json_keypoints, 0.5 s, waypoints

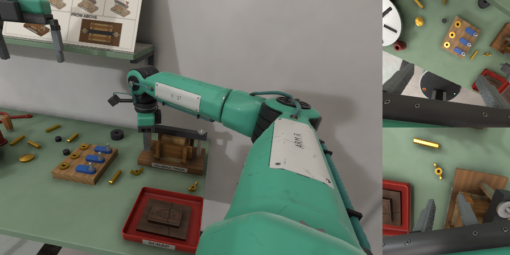R 665 -223 122, 0 -2 -100, 100 4 0, 40. L 684 47 374, 0 0 -100, 0 -100 0, 110. Camera 119 -240 503, 84 -19 -50, -17 -98 10
{"right": {"points": [665.7, -221.2, 241.7, 635.5, -224.1, 121.9, 695.1, -221.9, 121.7]}, "left": {"points": [683.8, 46.3, 493.9, 683.6, -18.4, 373.7, 683.4, 111.6, 374.0]}}

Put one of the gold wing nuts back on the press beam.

{"right": {"points": [650.7, -186.4, 170.4, 620.9, -193.9, 50.6, 679.1, -181.1, 50.1]}, "left": {"points": [683.7, 46.4, 493.9, 683.4, -18.4, 373.8, 683.3, 111.6, 374.1]}}
